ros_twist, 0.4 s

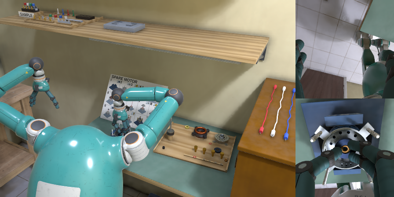R 388 -67 933, 0 -2 -100, -29 -96 2, 9, tips 0 -13 144, 12 13 146, -12 13 146. L 320 341 1094, 0 0 -100, 0 -100 0, 126, tips 0 75 145, 12 -74 147, -12 -74 147. Camera -834 -500 1815, 86 20 -46, 22 -98 0

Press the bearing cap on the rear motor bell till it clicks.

right_twist: {linear: {x: -0.002, y: -0.002, z: 0.016}, angular: {x: -0.02, y: 0.01, z: 0.00}}
right_gripper: {position: 0.008}
right_thumb: {thumb_x: 0.000, thumb_y: 0.000, thumb_z: 0.000}
right_index: {index_x: 0.000, index_y: 0.000, index_z: 0.000}
right_middle: {middle_x: 0.000, middle_y: 0.000, middle_z: 0.000}
left_twist: {linear: {x: 0.000, y: 0.000, z: 0.000}, angular: {x: 0.00, y: 0.00, z: 0.00}}
left_gripper: {position: 0.126}
left_thumb: {thumb_x: 0.000, thumb_y: 0.000, thumb_z: 0.000}
left_index: {index_x: 0.000, index_y: 0.000, index_z: 0.000}
left_middle: {middle_x: 0.000, middle_y: 0.000, middle_z: 0.000}
